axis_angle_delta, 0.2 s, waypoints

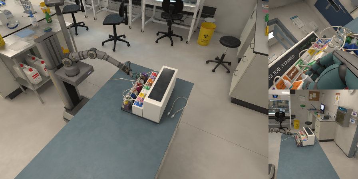R 757 169 998, 96 27 0, 27 -96 2, 8, tips 13 28 104, 20 49 105, 5 49 105. Base. Camera 1252 -817 1977, -34 60 -72, 87 48 -1

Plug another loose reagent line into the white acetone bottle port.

position: 0.1 0.0 -0.1; gripper: 0.0; thumb: 0.2 1.6 -0.6; index: -0.2 -0.8 -0.3; middle: 0.0 -0.8 -0.4
base: 0.0 0.0 0.0
